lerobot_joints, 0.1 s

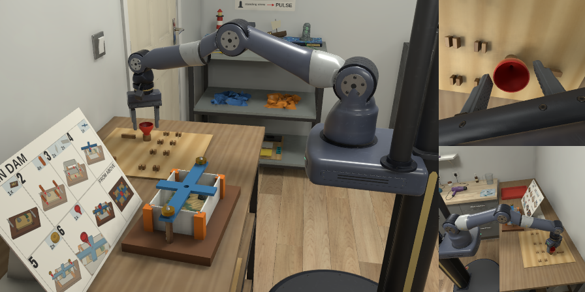R joints 8 80 22 0 77 52, 730 -93 905, 0 1 -100, 87 50 0, 64. Torso joints 585. Base. Camera 161 1254 1492, 20 -89 -42, -97 -22 1
{"j1.pos": 8.1, "j2.pos": 80.3, "j3.pos": 22.2, "j4.pos": 0.3, "j5.pos": 77.5, "j6.pos": 52.1, "grip.pos": 59, "t1.pos": 584.9, "forward.pos": 0.0, "left.pos": 0.0, "turn_left.pos": 0.0}

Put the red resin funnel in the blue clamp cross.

{"j1.pos": 8.2, "j2.pos": 79.9, "j3.pos": 23.0, "j4.pos": 0.7, "j5.pos": 76.8, "j6.pos": 51.8, "grip.pos": 22, "t1.pos": 584.9, "forward.pos": 0.1, "left.pos": -0.2, "turn_left.pos": 0.0}
